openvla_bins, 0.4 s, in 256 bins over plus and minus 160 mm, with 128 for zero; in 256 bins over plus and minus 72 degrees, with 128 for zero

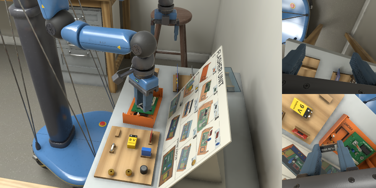R 7 34 921, 0 79 62, -60 -49 63, 35. L 106 -263 1263, 0 78 62, 100 3 -3, 94. Base. Camera 695, 0 -79 -62

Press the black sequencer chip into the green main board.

123 87 182 128 176 166 0 128 128 128 128 128 128 255 128 128 128
